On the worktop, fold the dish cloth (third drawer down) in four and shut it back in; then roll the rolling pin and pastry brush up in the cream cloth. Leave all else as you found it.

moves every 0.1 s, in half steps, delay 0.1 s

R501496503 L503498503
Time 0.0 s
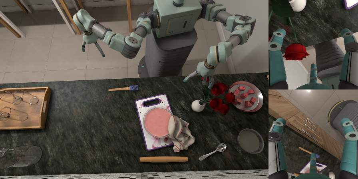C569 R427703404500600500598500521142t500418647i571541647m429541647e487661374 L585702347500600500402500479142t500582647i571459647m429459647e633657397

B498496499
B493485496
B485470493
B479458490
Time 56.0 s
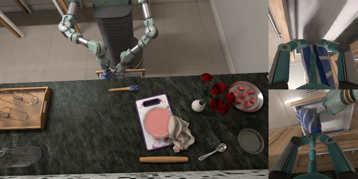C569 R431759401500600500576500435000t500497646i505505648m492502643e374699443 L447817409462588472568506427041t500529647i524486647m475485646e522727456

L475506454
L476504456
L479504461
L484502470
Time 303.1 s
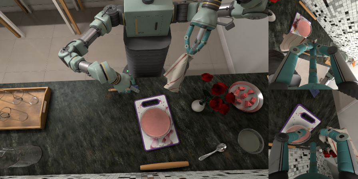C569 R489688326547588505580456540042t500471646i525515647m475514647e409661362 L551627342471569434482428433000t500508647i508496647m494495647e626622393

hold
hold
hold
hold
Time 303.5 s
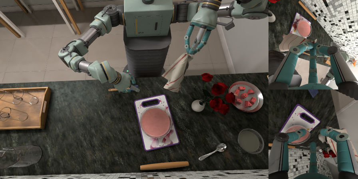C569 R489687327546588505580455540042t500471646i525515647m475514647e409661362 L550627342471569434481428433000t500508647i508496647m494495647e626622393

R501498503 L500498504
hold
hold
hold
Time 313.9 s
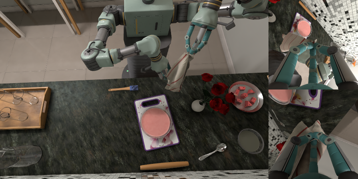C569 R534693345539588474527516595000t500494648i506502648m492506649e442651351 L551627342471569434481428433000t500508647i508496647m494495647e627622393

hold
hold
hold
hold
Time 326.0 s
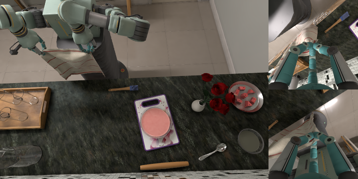C569 R368664370500600500447500585000t500494648i506502648m493506649e300621375 L432663373500600500599500486000t500508647i508497647m495494647e497630374

hold
hold
hold
R500502506502500501500 L498502506503496499500
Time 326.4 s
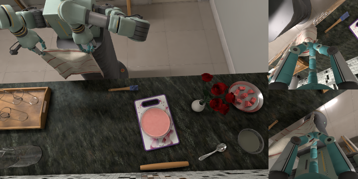C569 R368664370500600500447500585000t500494648i506502648m493506649e300621375 L432663373500600500599500486000t500508647i508497647m495494647e497630374

R499506513506500500500 L496506509507490498500
R498518521514500501500 L493518517513480499500
R498530527522500500500 L490532524520472497500
R496552531525502501500 L491554529525464497500
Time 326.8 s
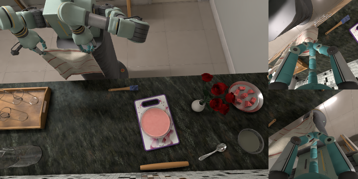C569 R368665372500600504447496585000t500494648i506502648m493506649e300622375 L431665374500600504600500492000t500508647i508497647m495494647e496631373

R496574531526502500500 L492576527527462496500
R497598523523502501500 L492600520525464497500
R499616513519500501500 L494616510519468497500
R498622495511500500500 L496624494512474498500
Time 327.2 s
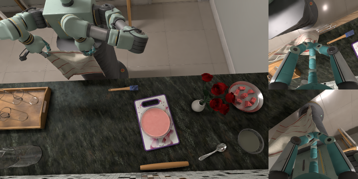C569 R367677376500598518448485584000t500494648i506502648m493506649e299630370 L430677378500598518599498511000t500508647i508497647m495494647e495642367

R495622474503500499500 L496622473503480499500
R491612447493500497500 L493614448493486502500
R489604425484500496500 L489604425484492502500
R486596406476500495500 L486596406478496502500
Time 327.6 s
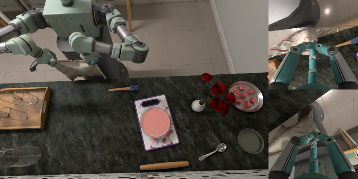C569 R367696371500598519448483584000t500494648i506502648m493506649e297643365 L429696373498598519598497522000t500508647i508497647m495494647e497657364

R484590395474500496500 L486590395473498502500
R482588389472500495500 L486588389471500503500
R482586388472500495500 L486586389471500503500
R484584388472500495500 L487584387471500503500
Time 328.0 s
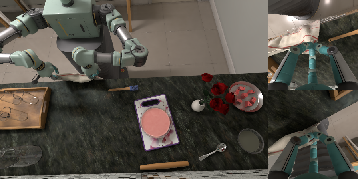C569 R364711354503600507448496585000t500494648i506502648m493506649e294651364 L427711356497600507597502523000t500508647i508497647m495494647e497664363

R484580388472500495500 L487580387473500504500
R487570387474500496500 L489572386475500503500
R491560387478500496500 L494560386478500502500
R496546385482500497500 L498548385480500503500
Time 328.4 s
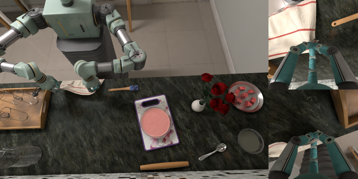C569 R362723336505600493448509585000t500494648i506502648m493506649e293659363 L424724338495600493597506523000t500508647i508497647m495494647e495671362

R499538383484500498500 L501536384484500502500
R502530382486500497500 L503530383486500503500
R503526383486500497500 L503526383486500503500
R503524383488500497500 L505526384488500504500
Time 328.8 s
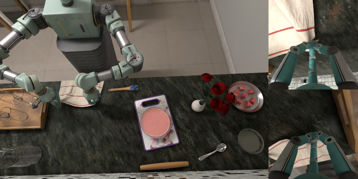C569 R362730317507599485448516584000t500494648i506502648m493506649e296664361 L424730319494599485597509522000t500508647i508497647m495494647e491675360

R503524385488500497500 L505526386488502502500
R503526389488500497500 L506526388488500502500
R502528397488500497500 L504528398488500502500
R502528415 L503528415
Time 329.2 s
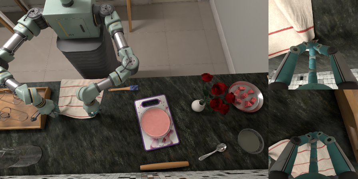C569 R363734299508598480448521583000t500494648i506502648m493506649e303668357 L425734301493598480597512521000t500508647i508497647m495494647e485678357

R501526434492500499500 L502526434493500502500
R502522458 L502520458
R501516477 L501516477496500500500
hold
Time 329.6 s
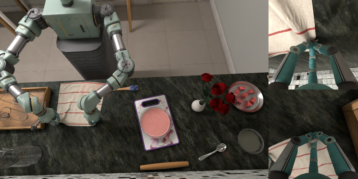C569 R363739288509597476448525582000t500494648i506502648m493506649e310672354 L425739289492597477597513521000t500508647i508497647m495494647e479681355

R501502498
L500498500
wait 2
L501498503
hold
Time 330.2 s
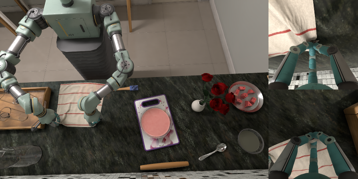C569 R363740287509597476448525582000t500494648i506502648m493506649e310673354 L425740289492597476597513521000t500508647i508497647m495494647e478682355

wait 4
Rt500524483i469483473m532480472 L501498503t500477485i470515476m527519476
Rt500506493i487493487m515489486 Lt500493493i486506489m511509489
Rt500488498i509506497m493502496 Lt500511499i506494498m490497498
Rt500482499i516511498m485507498 Lt500517500i514489500m483493500
Rt500481501i518513501m483509500 Lt500519501i516487501m480491501
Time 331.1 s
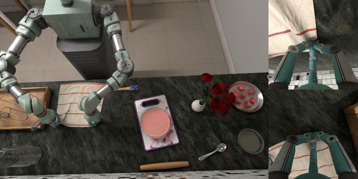C569 R363740287509597476448525582005t500489645i509503645m491506645e310673354 L425740289492597476597513521006t500513645i509496645m492494645e478682355

Ri512508502m488507502 Lt500510501i512492502m487494502
Rt500496501i504503501m496502501 Li504498500m495498500
Lt500499500
R499494502t500501500 L501494503m501500500
R500488500 L504486501
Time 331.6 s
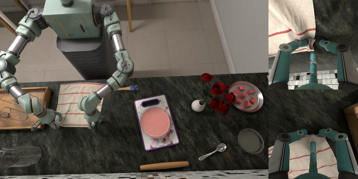C569 R363740287509597476448525582036t500474647i523513647m477513647e310673354 L425740289492597476597513521037t500526647i523487646m477487646e478682355

R496474499 L505472498500502500500
R494456500502502501500 L509456499501504498500
R490434504506508502500 L512436503506508496500
R485414511511516504500 L517416511510514491500
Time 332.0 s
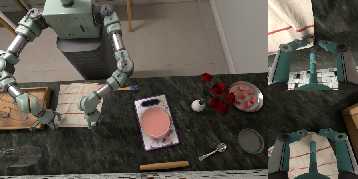C569 R362736286509597476449525582035t500475647i522513647m478513647e310671354 L426736288492597476597513520036t500526647i522487646m478487646e479680355

R483404521517524507500 L518404520514520486500
R483404528519530506500 L519404529517524483500
R484418530519530506500 L515418532517524485500
R488438525515524506500 L513438527513520488500
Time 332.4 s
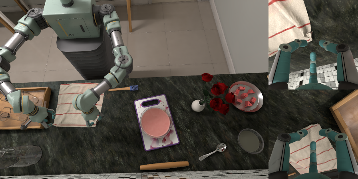C569 R359722289504599483459517590035t500475647i522513647m478513647e311662354 L429723291497599484599505510036t500526647i522487646m478487646e478669354

R493460519511516504500 L507458520510514491500
R496478511
hold
hold
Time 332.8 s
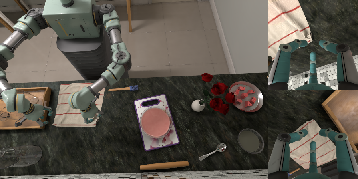C569 R358716292500599489467510594035t500475647i522513647m478513647e313656354 L430716294500599489600500503036t500526647i522487646m478487646e476662354

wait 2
Lt500508503i507496503m493496503
Lt500526505i522487505m478487505
Lt500544503i535480503m465480503
Lt500545497i540477497m462478498
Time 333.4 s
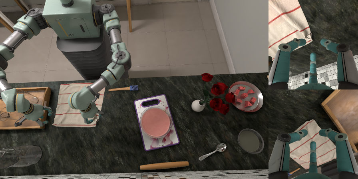C569 R358716292500599489467510594035t500475647i522513647m478513647e313656354 L430716294501599489600500503054t500536650i530483649m470483650e476661354

Li529483495m471483495
Lt500515496
hold
hold
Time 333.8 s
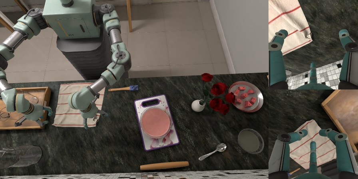C569 R358716292500599489467510594035t500475647i522513647m478513647e313656354 L430716294501599489600500503142t500580647i569460647m432461648e476661354

R500492511500506500500 L503498508500502500500t500497500i498501500m501501500
R499488519502512501500 L507498514t500487500i491506500m509505500
R495476535503524499500 L516500526502506501500i490506500m510506500
R493466549505536498500 L524500537502508501500t500490499i491505499m509505499
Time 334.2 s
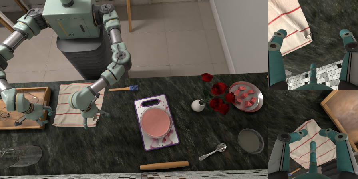C569 R358716293500599490469510595035t500475647i522513647m478513647e313655354 L431716294501599490600500502139t500577647i567461647m433461647e477662355

R491454567506550496500 L533502552502512501500t500494499i491505499m509505499
R488446579508562497500 L541502566503514499500t500495500i490506500m509506500
R487442587510568497500 L548504579504516500500t500495500i489506500m510506500
R485442591510570497500t500501500i499499500m501499500 L555504589505520498500t500494500i489506500m511506500
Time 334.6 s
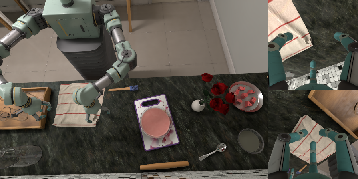C569 R356710301500600492491508599035t500475647i522513647m478513647e307652357 L435717301500600490600500497112t500566647i554469646m445469646e485662357

R485446593510570497500m501500500 L559506595507522498500t500492500i489506500m510506500
R485450593508570497500 L562506598507522498500t500492500i489506499m510506500
R480460593508570497500 L562506598506522500500t500491500i490506495m510506496
R478468594505572498500 L562506598506522500500t500491500i490506491m510506492
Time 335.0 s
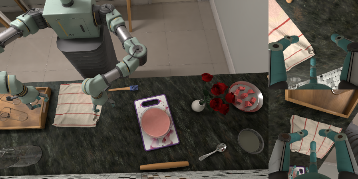C569 R354702315499600497529503596034t500475647i522512647m478513647e300648362 L444718314500600493599499486087t500557647i541476646m457476647e498662364

R474478597505572498500 L560504597504522500500t500491500i489506488m511506488
R474484599503572499500 L560506597505522498500t500489496i496502494m506503492
R472490598502572501500 L560504597505522498500t500488492i497502495m504502494
R472492598500572500500 L559506596507522498500t500488489m502501497
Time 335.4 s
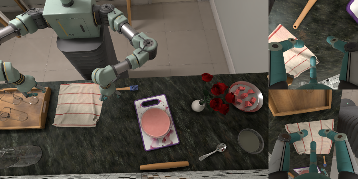C569 R350698330500600499562500578033t500475647i521512646m478513647e291648367 L453719329499600495597499474059t500545646i528483635m471483636e511663373

R472492598500572500500 L556504591506520500500t500489492i498502498m503502498
R472492597500570500500 L551506583504518500500t500490498i491505495m510506495
R473492590502566501500 L545504572504516500500t500501500i499500499m501500499
R477494579503558499500 L535502559504514500500t500501497m498499501
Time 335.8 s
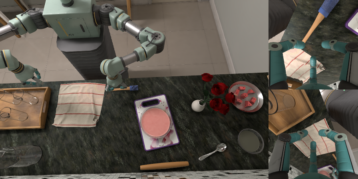C569 R346697345500600499587501549033t500475647i521512646m478513647e283650373 L462720343499600498593500464043t500530636i525486632m475486632e521664384

R482494562503546499500 L526500543t500502497i504498502
R487496542500532500500 L516500530503506499500
R492496525500518500500 Lt500499499
R497498514
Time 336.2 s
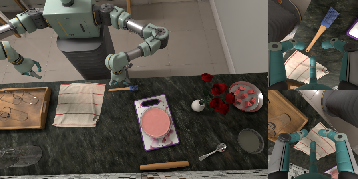C569 R343696355500600500597500523033t500475647i521512646m478513647e278652377 L467721351499600500591500458046t500532634i526485632m474485633e526664390

hold
L501498503
hold
hold
L500506500
